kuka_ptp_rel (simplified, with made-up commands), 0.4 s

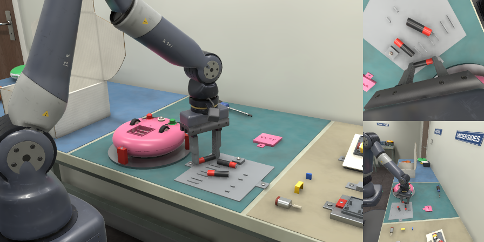R joints 25 31 97 0 51 90, 430 -175 20, 1 0 -100, -91 42 -1, 49. Torso joints 398. Base. Camera -317 -677 464, 74 57 -36, 59 -80 -5

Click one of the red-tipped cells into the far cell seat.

PTP_REL {A1 -0.81, A2 -5.73, A3 -0.05, A4 0.13, A5 4.32, A6 -6.57}
GRIP(38.9)
